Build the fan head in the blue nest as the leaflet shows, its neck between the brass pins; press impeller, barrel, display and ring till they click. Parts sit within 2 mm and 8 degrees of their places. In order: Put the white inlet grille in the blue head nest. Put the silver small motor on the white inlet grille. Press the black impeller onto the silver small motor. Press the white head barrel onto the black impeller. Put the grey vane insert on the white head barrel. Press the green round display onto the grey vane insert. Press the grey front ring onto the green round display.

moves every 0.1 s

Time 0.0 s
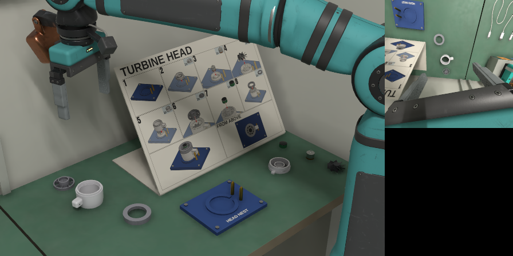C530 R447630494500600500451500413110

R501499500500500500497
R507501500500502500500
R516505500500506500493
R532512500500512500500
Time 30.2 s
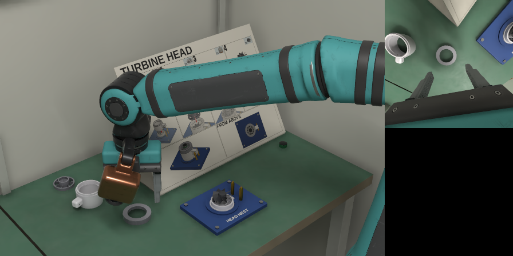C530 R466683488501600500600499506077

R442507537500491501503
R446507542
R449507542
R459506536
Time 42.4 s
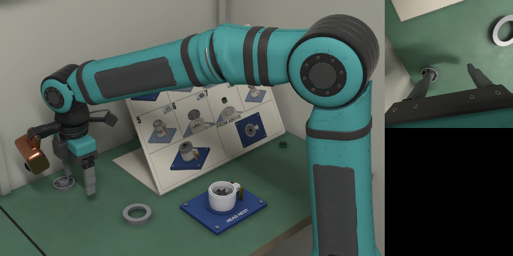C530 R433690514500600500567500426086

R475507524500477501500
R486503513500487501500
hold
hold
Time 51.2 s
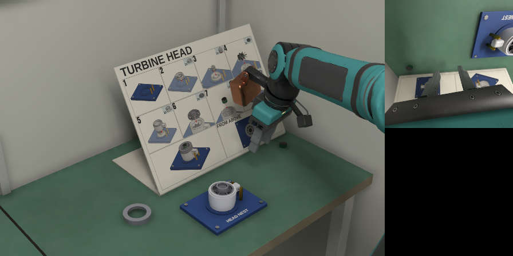C530 R537680538476595518437499422043

R539521556510511509500
R538523555510511509500
R537524554510511508500
R532522547508509507500
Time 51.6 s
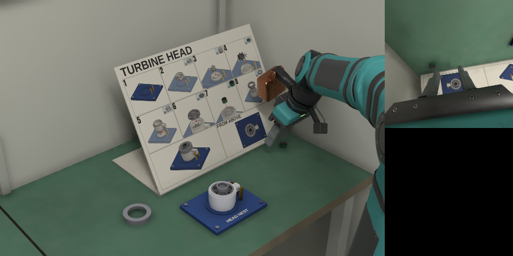C530 R549688556469590531428499430043

R526518536507507505500
R517511523505505503500
hold
hold
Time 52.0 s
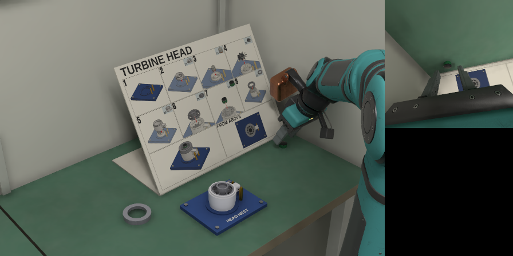C530 R554692564467587537425500434043

R501500500
hold
hold
R500503500
R500507500
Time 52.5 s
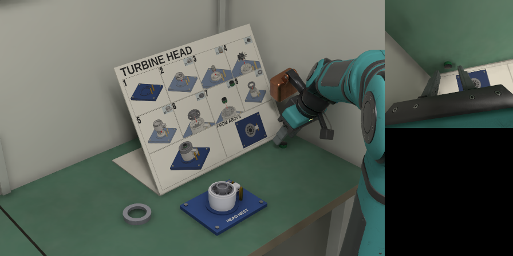C530 R554692564467587538425500434043

R500510500
R500510500
R500507499
hold
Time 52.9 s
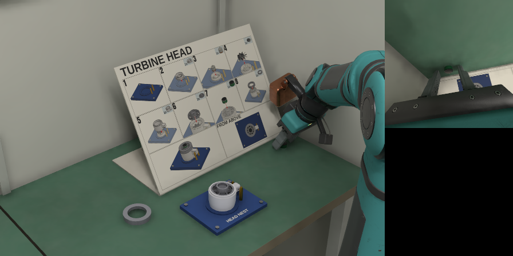C530 R554696564467587538425500434043

R501501499
hold
R501500499500500500467
hold
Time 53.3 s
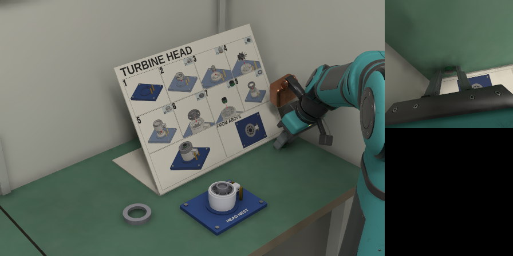C530 R554696564467587538425500434024

R500499499
hold
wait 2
R501495499
R500491498500498500500
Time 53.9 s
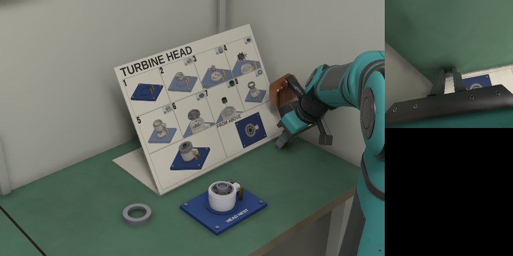C530 R554696564467587538425500434018

R495487491500490500500
R488487482500480500500
R482490472500470500500
R478493466500463501500
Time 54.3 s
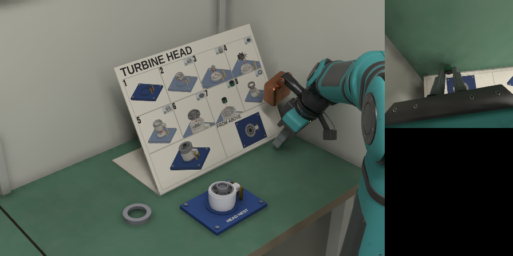C530 R550692558460587529442501419018

R476496463500459501500
R476498461499457501500
R476499461499457501500
R477499460499457500500
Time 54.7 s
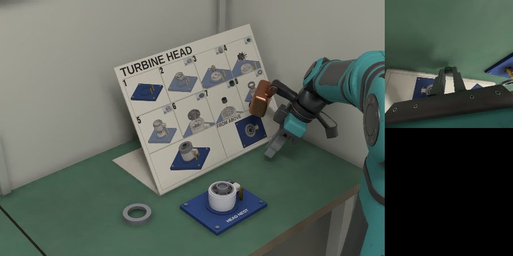C530 R542692546451587507486501401018

R478500460499457500500
R480501461499457500500
R482505466499462501500
R486509472499469501500
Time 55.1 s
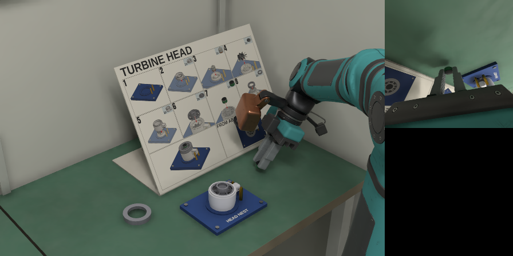C530 R536693533453587485532501405018

R491510482499481501500
R496509490499490500500
hold
R500503499500499500523
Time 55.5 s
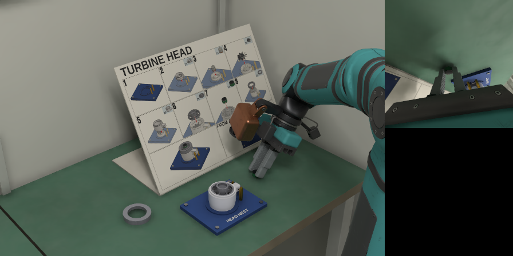C530 R534696530455587478544500410020

hold
hold
R501500499
R501500499501500499500
R501499499503500494500
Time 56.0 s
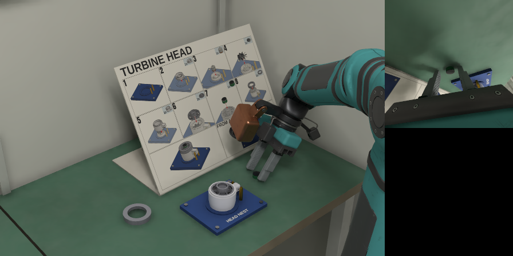C530 R534696530455587478544500410041

R501499499506500488500
R501498500508500482500
R502497500510500479500
R502496501511500478500
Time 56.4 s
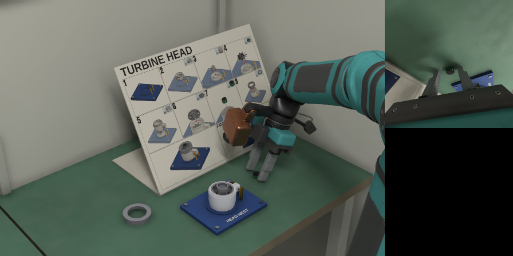C530 R534696530471595485544499410041

R502496500511500479500
R502496500510500480500
R502497500509500482500
R502497500506500487500
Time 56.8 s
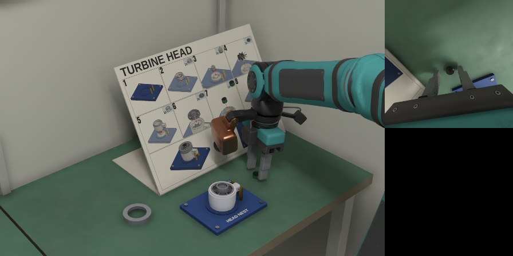C530 R535695530494600497544500410041

hold
hold
hold
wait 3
R501500499
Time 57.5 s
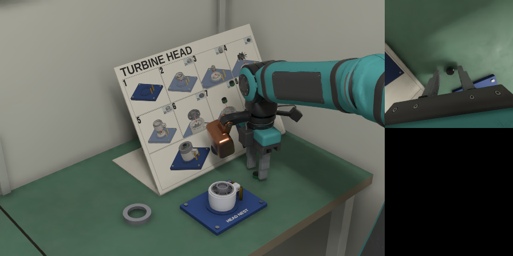C530 R535695530500600500544500410041

hold
hold
hold
R500500498
R500501497
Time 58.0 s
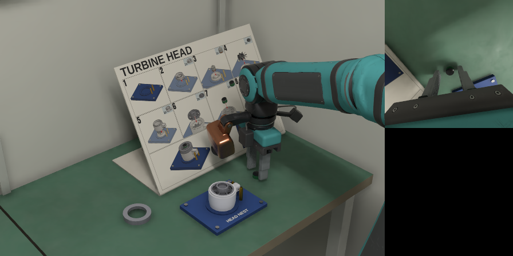C530 R535695530500600500544499410041

R501502497
R501502498
hold
hold
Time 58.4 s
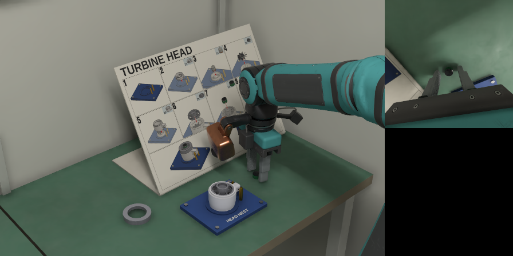C530 R535696530500600500544499410041

R500499499501500500468
hold
hold
hold
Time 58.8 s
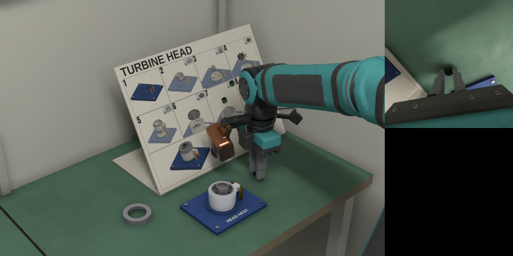C530 R535696529500600500544500410018

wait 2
R501494500
R501488499
R499479496
R495472491
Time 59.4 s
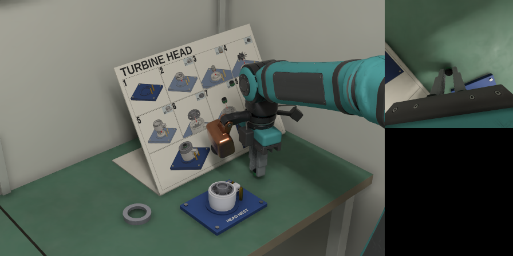C530 R535693529500600500544500410018

R486468480
R477468468
R469472458
R465478452
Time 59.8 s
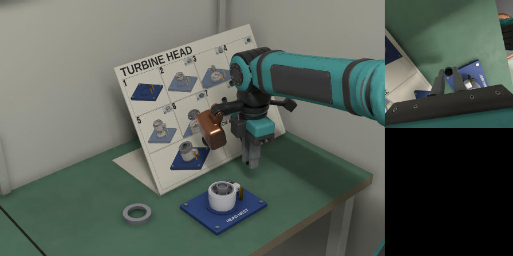C530 R529683521501600501544501410018

R464482451499500501500
R465485452
R470490458
R476496467
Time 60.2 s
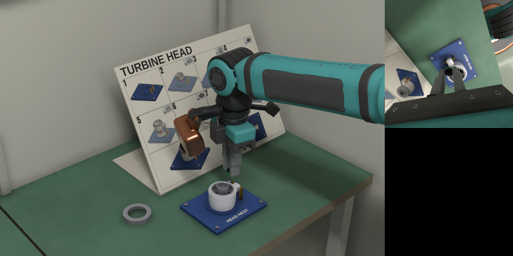C530 R517678505501600501544501410018

R486503480
R493507490
R498507496
hold
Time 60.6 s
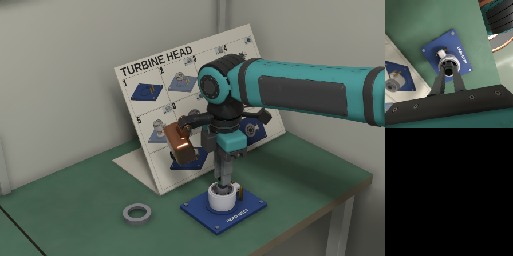C530 R513679500500600500544500410018

hold
hold
hold
R501503500
R502507500
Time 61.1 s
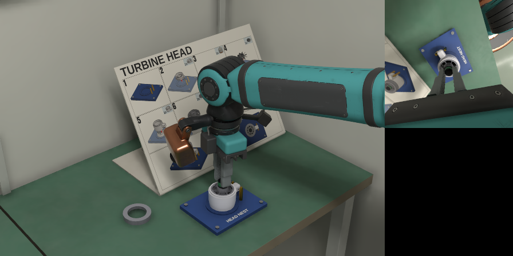C530 R513680500500600500544500410018

R502509500
R501508499
R500507499
R500508499
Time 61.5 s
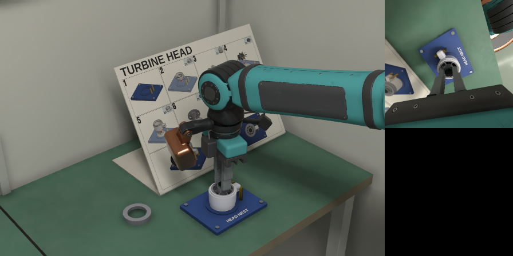C530 R514682500500600500544500410018

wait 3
R500503500
R500500500
R500499500
R500499500500500500515
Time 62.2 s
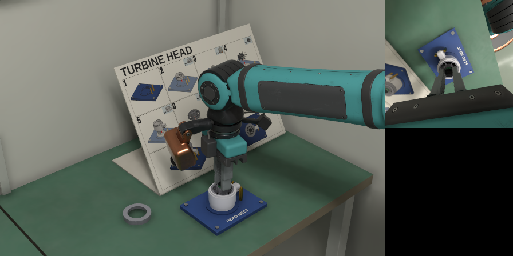C530 R514682500500600500544500410018

hold
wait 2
R501498499
R501496499
R500493499500500500509
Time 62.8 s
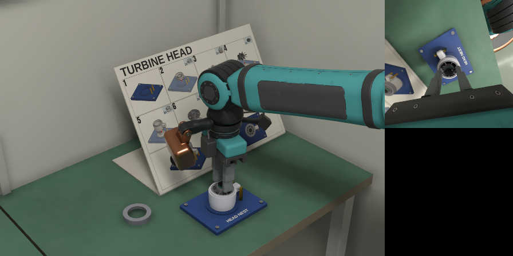C530 R514682500500600500544500410033

R492492496
R482493492500500500516
R467500487
R456507483500500500511
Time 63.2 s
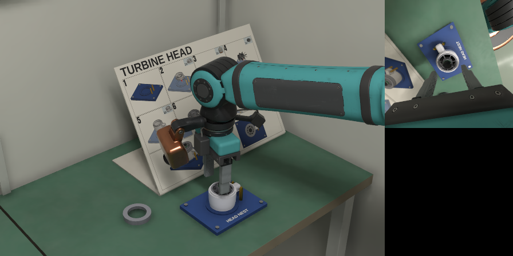C530 R509680497500600500544500410059

R448514482
R444517484500500500507
R442519489
R442519495499500501503
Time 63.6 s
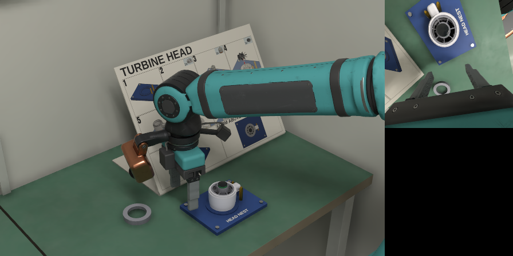C530 R491685492501600501544500410077

R443520500
R447519503
R457515504
R469511504
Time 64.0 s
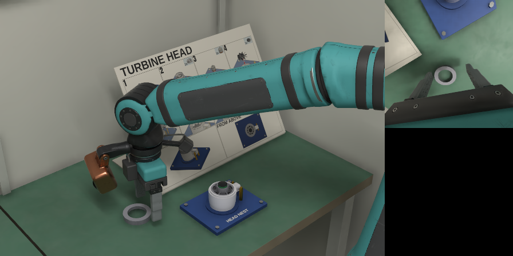C530 R473692492501600500544499410080

R483505503
R492502502
hold
hold
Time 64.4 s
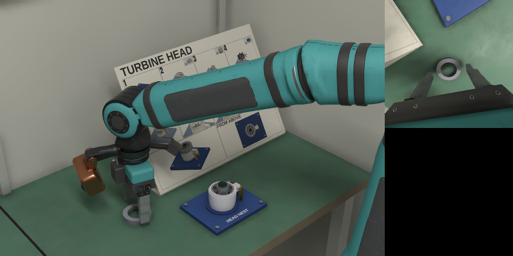C530 R468693493500600500544500410080

hold
R501506500
R501511499
R501512499
R501507499
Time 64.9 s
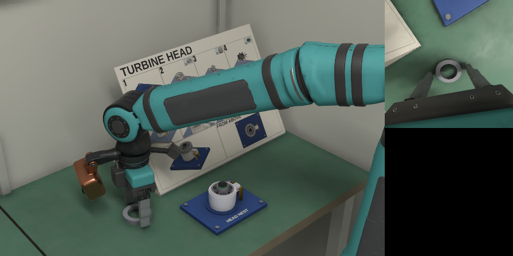C530 R468696493500600500544500410080

R501502500
R501500500
R501499500500500500469
hold
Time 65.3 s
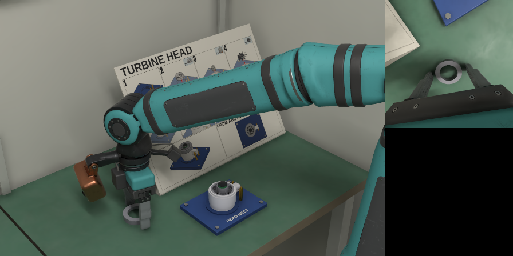C530 R468697493500600500544500410079

hold
hold
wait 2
R500495500
R501489500
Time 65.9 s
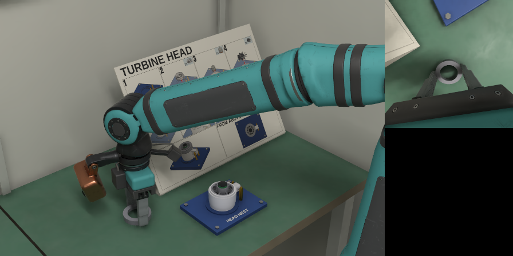C530 R468697493500600500544500410058

R503478500
R508470500
R521464502
R535463504
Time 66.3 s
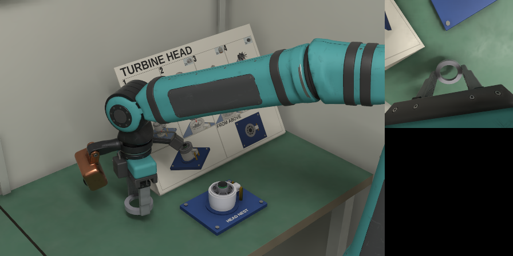C530 R470689493500600500544500410058

R549469506
R558476507
R562483508
R563486508
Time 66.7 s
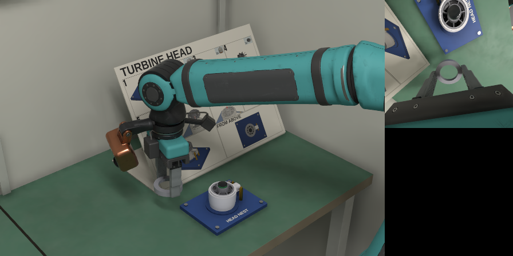C530 R488680496499600499544500410058

R564487508501500499500
R562489507
R553498506
R540508505
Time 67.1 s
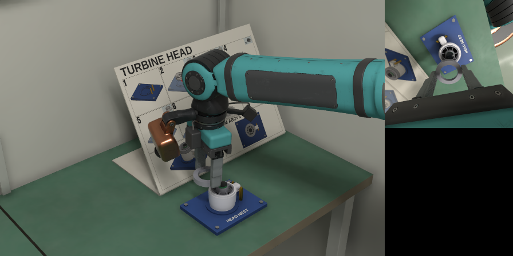C530 R508676499499600500544500410058

R524516503
R512519501
R504515500
hold
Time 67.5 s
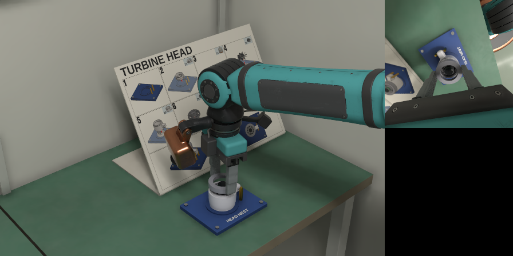C530 R514682500500600500544500410058

hold
hold
R501499500
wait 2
R500503499
R500506498
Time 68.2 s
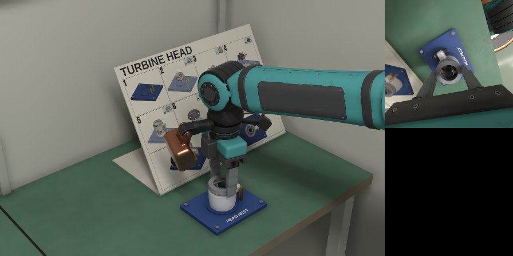C530 R514683500500600500544500410058

R500507498
hold
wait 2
R501504500
R501507500
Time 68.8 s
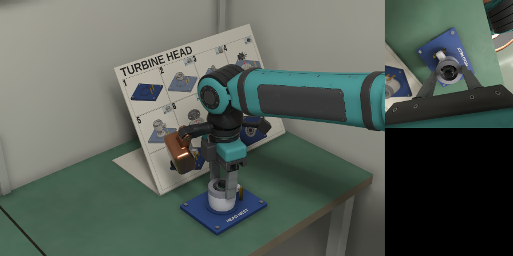C530 R514684499500600500544500410058

R501511500
R501513500
R501513499
hold
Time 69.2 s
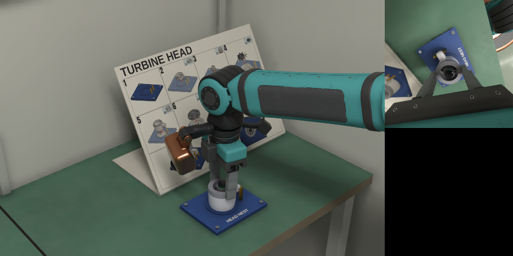C530 R513685500500600501544501410059

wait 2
R501506500
R501500500
R501499500
R501499500500500500515
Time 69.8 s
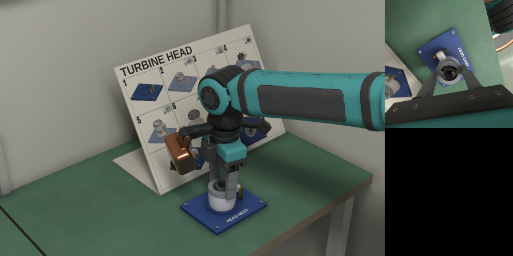C530 R513685500500600500544500410058

hold
hold
hold
R501497500
R501491500
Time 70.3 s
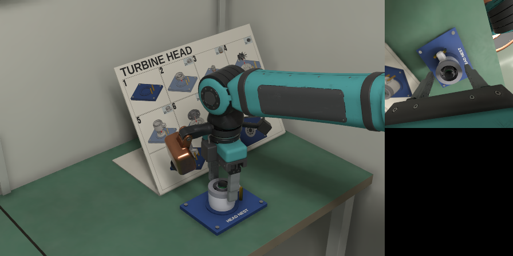C530 R514684500500600500544500410073

R501484500
R500474499
R500467499
R500458500
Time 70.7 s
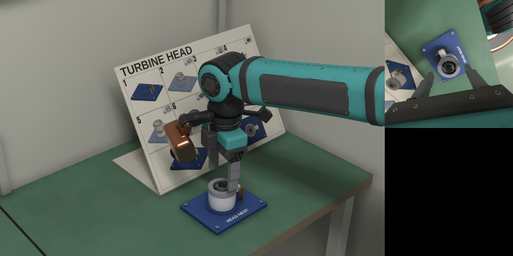C530 R514676500500600500544501410073

R501455500
R501459500
R500468500
R500481500
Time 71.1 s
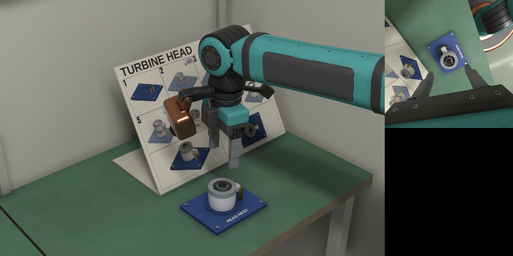C530 R514663500500600501544501410073

hold
hold
hold
hold
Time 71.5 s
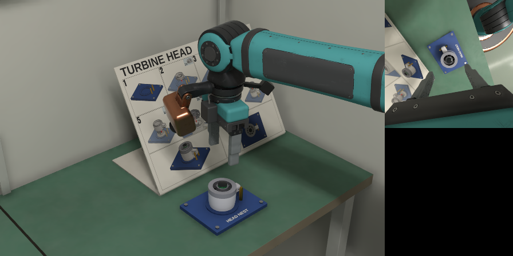C530 R513662500500600500544501410073

hold
hold
hold
hold
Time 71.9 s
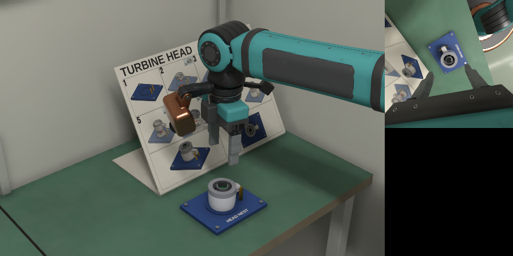C530 R513662500500600500544500410073

hold
